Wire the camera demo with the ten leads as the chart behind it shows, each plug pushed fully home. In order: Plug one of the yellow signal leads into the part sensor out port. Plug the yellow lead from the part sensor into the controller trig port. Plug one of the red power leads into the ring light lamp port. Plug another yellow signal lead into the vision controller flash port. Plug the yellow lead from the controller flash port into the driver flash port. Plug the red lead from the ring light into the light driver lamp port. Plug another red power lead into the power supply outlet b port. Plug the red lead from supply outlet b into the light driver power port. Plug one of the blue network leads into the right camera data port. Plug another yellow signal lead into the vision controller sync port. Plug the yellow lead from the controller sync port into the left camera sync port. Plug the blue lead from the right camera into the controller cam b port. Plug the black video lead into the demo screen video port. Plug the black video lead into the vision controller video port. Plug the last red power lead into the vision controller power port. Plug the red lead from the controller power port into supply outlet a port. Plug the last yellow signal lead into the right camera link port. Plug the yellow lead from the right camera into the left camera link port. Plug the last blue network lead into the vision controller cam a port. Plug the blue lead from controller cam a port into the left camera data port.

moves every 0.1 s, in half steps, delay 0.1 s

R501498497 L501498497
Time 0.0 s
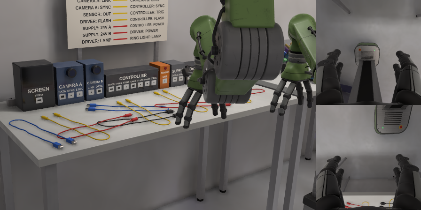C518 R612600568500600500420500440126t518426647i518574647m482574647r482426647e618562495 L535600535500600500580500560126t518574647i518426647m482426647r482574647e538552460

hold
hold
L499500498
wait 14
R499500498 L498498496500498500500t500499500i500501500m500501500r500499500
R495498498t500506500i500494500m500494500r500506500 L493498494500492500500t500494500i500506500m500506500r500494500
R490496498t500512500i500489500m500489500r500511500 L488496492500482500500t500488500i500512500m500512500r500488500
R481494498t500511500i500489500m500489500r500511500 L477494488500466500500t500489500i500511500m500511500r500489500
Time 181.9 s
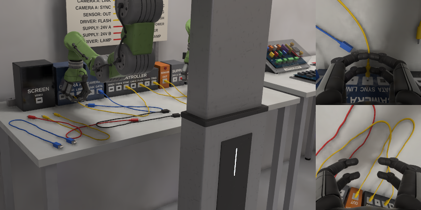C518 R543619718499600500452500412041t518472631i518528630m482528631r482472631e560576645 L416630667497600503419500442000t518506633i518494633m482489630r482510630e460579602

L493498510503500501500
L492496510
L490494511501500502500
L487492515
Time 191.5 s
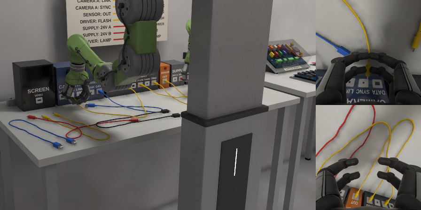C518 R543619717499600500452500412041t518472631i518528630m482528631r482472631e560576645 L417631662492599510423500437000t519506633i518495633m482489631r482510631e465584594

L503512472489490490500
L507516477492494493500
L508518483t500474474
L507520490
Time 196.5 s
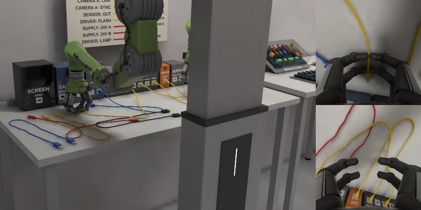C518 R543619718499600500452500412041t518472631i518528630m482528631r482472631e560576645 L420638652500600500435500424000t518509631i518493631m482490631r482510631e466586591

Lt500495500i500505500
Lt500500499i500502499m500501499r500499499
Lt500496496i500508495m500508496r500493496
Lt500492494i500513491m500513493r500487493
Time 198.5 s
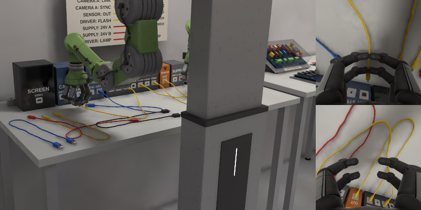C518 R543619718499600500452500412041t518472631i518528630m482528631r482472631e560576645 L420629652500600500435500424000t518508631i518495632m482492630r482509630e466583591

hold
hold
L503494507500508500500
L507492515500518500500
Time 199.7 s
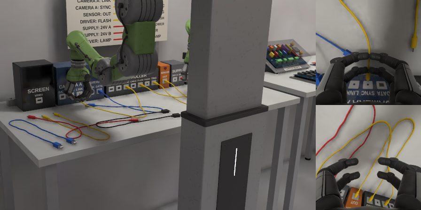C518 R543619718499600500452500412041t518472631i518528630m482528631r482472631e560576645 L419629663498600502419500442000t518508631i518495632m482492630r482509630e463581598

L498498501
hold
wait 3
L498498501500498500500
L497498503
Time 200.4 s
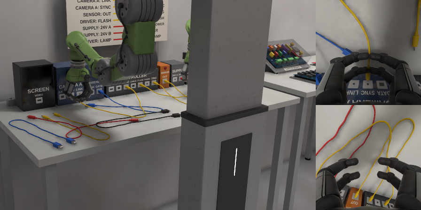C518 R543619718499600500452500412041t518472631i518528630m482528631r482472631e560576645 L419629663498600503419500441000t518508631i518495632m482492630r482509630e463581599

L495498504500498500500
L494498507503498501500
L493498508
L493500508503500501500
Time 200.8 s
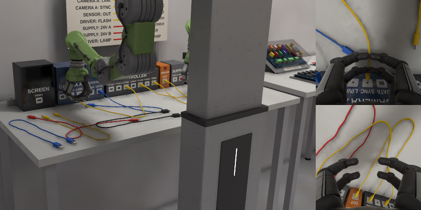C518 R543619718499600500452500412041t518472631i518528630m482528631r482472631e560576645 L418629665498600503420500440000t518508631i518495632m482492630r482508630e462580600

L493500510503500503500
L492496510i500513491m500511494
L490494511t500490494i500515490m500512493r500488493
L490496511t500489493i500516489m500514492r500486492
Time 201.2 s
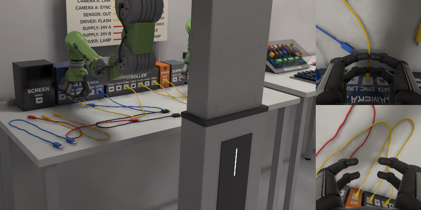C518 R543618718499600500452500412041t518472631i518528630m482528631r482472631e560576645 L417629667497600505420500440000t518508631i518495632m482492630r482509630e461580601

L490494511t500488492i500517488m500515491r500485491
L490492511
L491496509
L495496504
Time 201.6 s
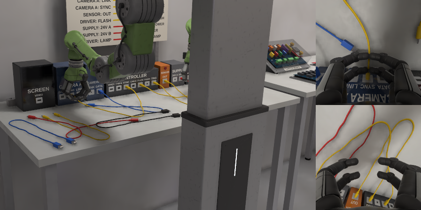C518 R543618718499600500452500412041t518472631i518528630m482528631r482472631e560576645 L416629668497600505420500440000t518508631i518495632m482492630r482508630e460580602

L499496498
L502498495
L504500494e502496495
Le501496497
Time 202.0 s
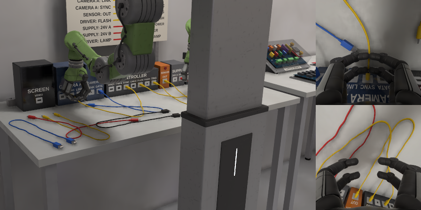C518 R543619718499600500452500412041t518472631i518528630m482528631r482472631e560576645 L416629668496600505420500440000t518508632i518495632m482492630r482508630e461580602

Lt500491494i500513492m500510494r500489494
Lt500494496i500509494m500507496r500493496
Lt500493496i500510494
Lt500493495i500511493m500508495r500492495
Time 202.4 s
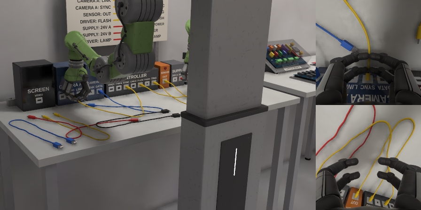C518 R543619718499600500452500412041t518472631i518528630m482528631r482472631e560576645 L416629668496600505420500440000t518508632i518494632m482492630r482509630e461580601

Lt500499497i500503496m500502498r500498498
Lt500511499i500489499m500489500r500510500
Lt500519500i500479499m500481500r500518500
Lt500518502i500479501m500481501r500519501
L501498497i500486500m500488500r500512500
Lm500495500r500505500
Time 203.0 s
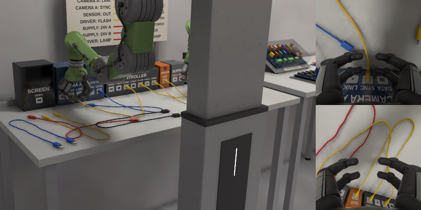C518 R543619718499600500452500412041t518472631i518528630m482528631r482472631e560576645 L416630667496600505420500440031t518525631i518478631m482476631r482523630e461580601

Lt500501500m500499500
Lt500500498
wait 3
L501498497
L502498495
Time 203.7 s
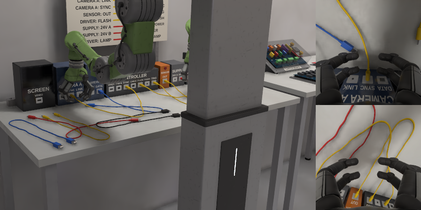C518 R543619718499600500452500412041t518472631i518528630m482528631r482472631e560576645 L416630667496600505420500440040t518528630i518472631m482472631r482528630e461580601

L504494494
L505488491
L508480490500498500500
L516476486497494497500
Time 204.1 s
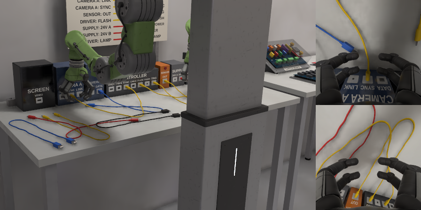C518 R543619718499600500452500412041t518472631i518528630m482528631r482472631e560576645 L417628666497600505420500440040t518528630i518472631m482472631r482528630e462580600

L526474486493486494500
L542482492493466494500
L560490497496446495500
L568498504498432496500
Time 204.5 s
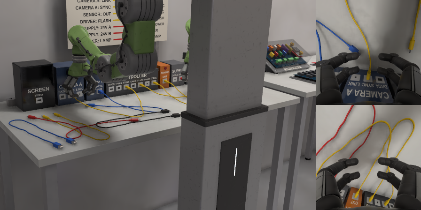C518 R543619718499600500452500412041t518472631i518528630m482528631r482472631e560576645 L423624664499600501429500430040t518528630i518472631m482472631r482528630e464578600

L569502512499426498500
L564504519499426498500
L553504524499432498500
L534504522500448500500
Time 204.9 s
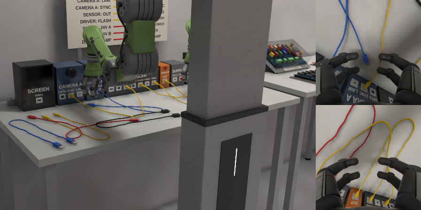C518 R543619718499600500452500412041t518472631i518528630m482528631r482472631e560576645 L437624667500600500475500403040t518528630i518472631m482472631r482528630e469582599

L520502515500466500500
L510500507502484499500
hold
hold
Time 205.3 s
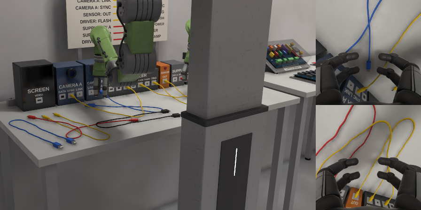C518 R543619718499600500452500412041t518472631i518528630m482528631r482472631e560576645 L442625671499600500503500400040t518528630i518472631m482472631r482528630e471583602

hold
L498506496t500497500i500503500m500503500r500497500
L498514496500502500500t500495500i500505500m500505500r500495500
L496524495500504500500i500505500m500505500
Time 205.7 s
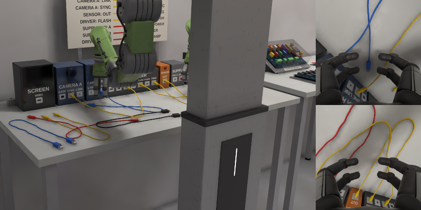C518 R543619718499600500452500412041t518472631i518528630m482528631r482472631e560576645 L442625670500600500503500400039t518528630i518472631m482473631r482528630e471584602

L495532494499506498500t500497500i500505500m500505500r500495500
L495532494i500505500m500505500r500495500
L495530494502504499500t500498500i500505500m500505500r500495500
L496528495t500497500i500505500m500505500r500495500
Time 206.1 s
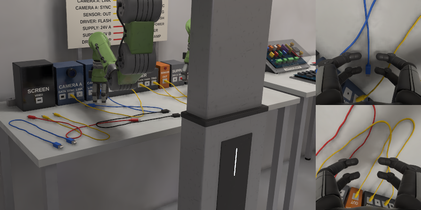C518 R543619718499600500452500412041t518472631i518528630m482528631r482472631e560576645 L441632670501600499500499400028t518523630i518479631m482479631r482521630e471586601

L498524496t500497500i500505500m500505500r500495500
L501516497t500496500i500505500m500505500r500495500
L501510497t500496500i500505500m500505500r500495500
Lt500496500i500505500m500505500r500495500
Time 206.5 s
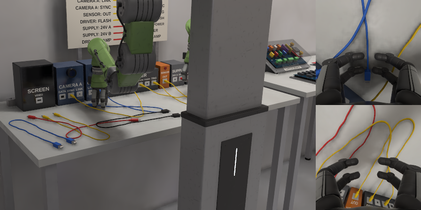C518 R543619718499600500452500412041t518472631i518528630m482528631r482472631e560576645 L441637670501600500499500400019t518519630i518484631m482485631r482516630e471589600

Lt500496500i500505500m500505500r500495500
Lt500496500i500505500m500505500r500495500
Lt500496500i500505500m500505500r500495500
Lt500496500i500505500m500500499r500501500
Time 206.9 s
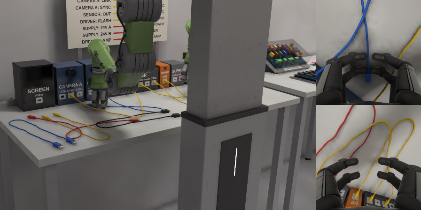C518 R543619718499600500452500412041t518472631i518528630m482528631r482472631e560576645 L441638669501600500499500400008t518514630i518490631m482490631r482510631e471589600

Lt500496500i500505500m500500499r500501499
Lt500495500i500505500
Lt500495500i500506500
Lt500495499i500506499
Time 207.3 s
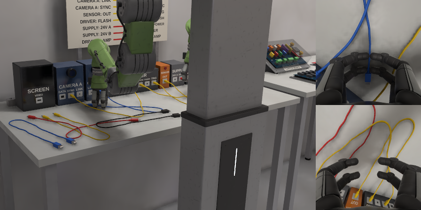C518 R543619718499600500452500412041t518472631i518528630m482528631r482472631e560576645 L441638670501600500499500400000t518510631i518494632m482490631r482511630e471589600

Lt500496496i500507495m500506497r500494497
Lt500492494i500513491m500512494r500488494
L499500498t500488492i500518487m500516491r500484491
L499494498
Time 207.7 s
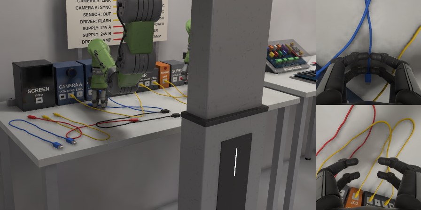C518 R543619718499600500452500412041t518472631i518528630m482528631r482472631e560576645 L441638669501600500499500400000t518509631i518495632m482492630r482509630e471589600

L501484497
L501468497
L501456497
L499458498
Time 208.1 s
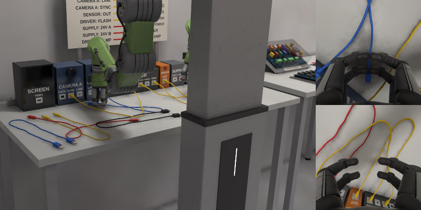C518 R543619718499600500452500412041t518472631i518528630m482528631r482472631e560576645 L441634669501600500499500400000t518509631i518495632m482492630r482509630e471588600

L499468498
L499482498
hold
hold
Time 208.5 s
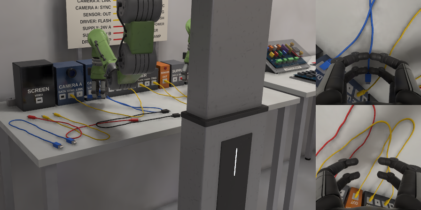C518 R543619718499600500452500412041t518472631i518528630m482528631r482472631e560576645 L441628669501600500499500400000t518509631i518495632m482492630r482509630e470585601

L509492500500508500500
L521486503500516500500
L537478514500528500500
L550472523500540500500
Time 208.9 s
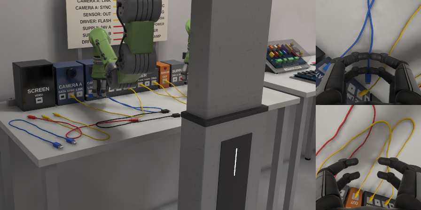C518 R543619718499600500452500412041t518472631i518528630m482528631r482472631e560576645 L443626670501600500493500400000t518509631i518495632m482492630r482509630e471584601

L559470537500550500500
L565476545500554500500
L565488551500556500500
L564502552500558500500
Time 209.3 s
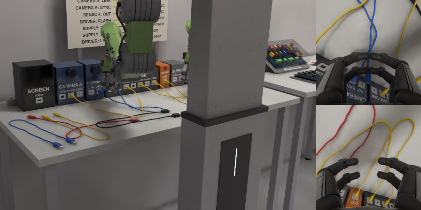C518 R543619718499600500452500412041t518472631i518528630m482528631r482472631e560576645 L455621678500600500459500409000t518509631i518495632m482492630r482509630e475580607

L559514552502556499500
L550524547504550498500
L533528542505536497500
L514528535505524496500t500488492
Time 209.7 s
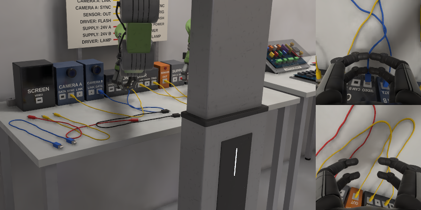C518 R543619718499600500452500412041t518472631i518528630m482528631r482472631e560576645 L468624690500600499425500433000t518509632i518495632m482492630r482508630e479577615

L497522528505512496500
L487516519505502497500
L487510510505498497500
L494504505
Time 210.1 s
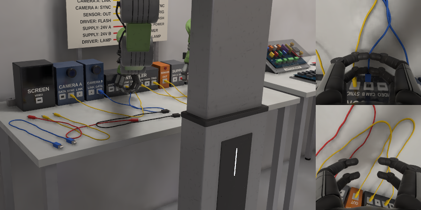C518 R543619718499600500452500412041t518472631i518528630m482528631r482472631e560576645 L469629697502600501418503443000t518509632i518495632m482492630r482508630e478576620

hold
hold
L498498496
hold
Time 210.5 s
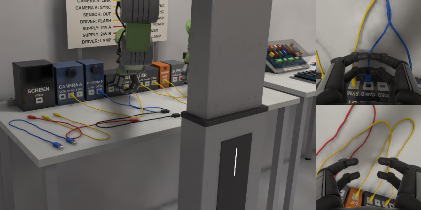C518 R543619718499600500452500412041t518472631i518528630m482528631r482472631e560576645 L468629698503600503419504442000t518509632i518495632m482492630r482508630e478576620

hold
hold
hold
L498498496
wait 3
L499498498
L498498501501500502500
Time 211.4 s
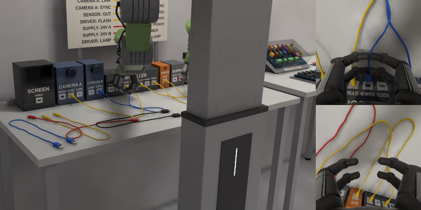C518 R543619718499600500452500412041t518472631i518528630m482528631r482472631e560576645 L468629698503600503419504442000t518509632i518495632m482492630r482508630e478576620

L495498503
L495500504
L494500505
L494498505
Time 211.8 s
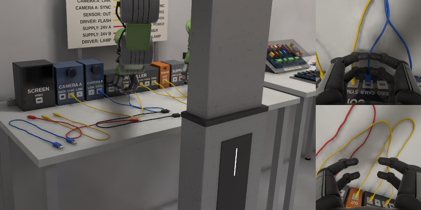C518 R543619718499600500452500412041t518472631i518528630m482528631r482472631e560576645 L467630699502600503419504442000t518509632i518495632m482492630r482508630e477575621

L493498508
L491498509503498501500
L490494511
L491494509
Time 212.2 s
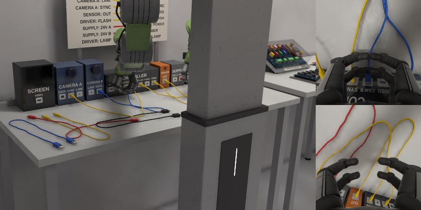C518 R543619718499600500452500412041t518472631i518528630m482528631r482472631e560576645 L466630701502600503419504441000t518509632i518495632m482492630r482509630e477574623

L489494509
L488494512
L486494513
hold
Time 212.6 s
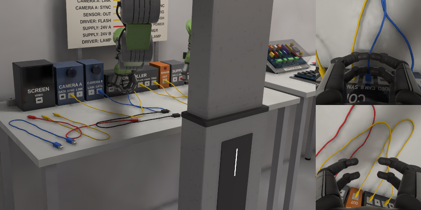C518 R543618717499600500452500412041t518472631i518528630m482528631r482472631e560576645 L465629702502600503419504441000t518509632i518495632m482492630r482509630e476573624

L495496503
L497496499m500515491
L500498496
L502498495
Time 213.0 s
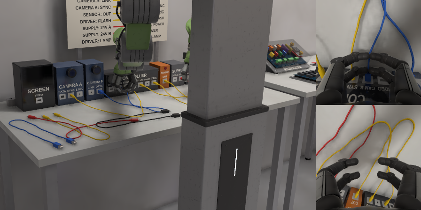C518 R543619718499600500452500412041t518472631i518528630m482528631r482472631e560576645 L465629702502600504419504441000t518509632i518495632m482492630r482509630e476573624

L502498495
hold
hold
hold
Lm500514491
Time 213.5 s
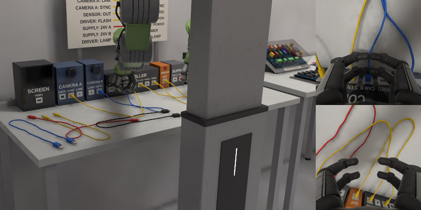C518 R543619718499600500452500412041t518472631i518528630m482528631r482472631e560576645 L465629702502600504419504441000t518509632i518495632m482493630r482509630e476574624

Lt500495495i500508492m500506495r500493495
Lt500509498i500491497m500491499r500508499
Lt500518500i500479499m500481501r500518501
L500498496t500520502i500476501m500480501r500520502
Lt500512501i500484501m500483501r500513501
Lt500504500m500491500
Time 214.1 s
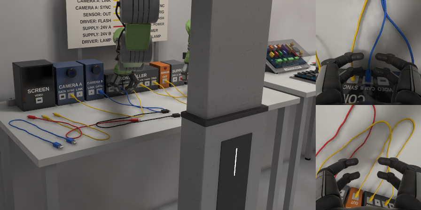C518 R543619718499600500452500412041t518472631i518528630m482528631r482472631e560576645 L465629702502600504419504441030t518525631i518479630m482478630r482523630e476574623

Lr500501500
Lt500499499m500496501
Lm500497501
hold
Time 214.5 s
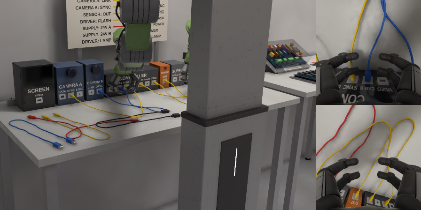C518 R543619718499600500452500412041t518472631i518528630m482528631r482472631e560576645 L465629702502600504419504441041t518528631i518472630m482471630r482528631e476574623

L501500497
Lm500498502
L502498495
L503496492
L505490491m500499501
L506482489498500501500
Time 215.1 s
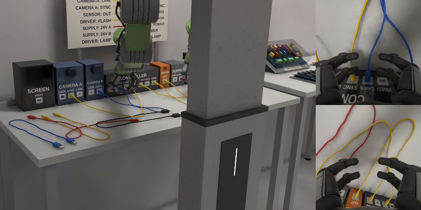C518 R543619718499600500452500412041t518472631i518528630m482528631r482472631e560576645 L465629701502600504419504441040t518528630i518472630m482470631r482528631e477574623

L503474479496500502500m500502499
L497472464495498503500
L477478449495496503500
L457488436496496502500
